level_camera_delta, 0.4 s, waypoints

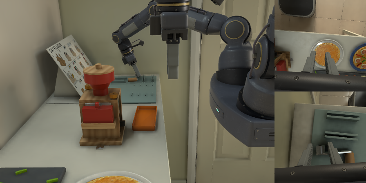R -13 432 1473, 37 93 5, 12 0 -99, 35. L 68 164 565, 0 100 0, -5 0 -100, 22. Base. Camera 1304, -1 34 94, 100 4 0

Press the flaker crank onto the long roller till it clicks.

R503507501
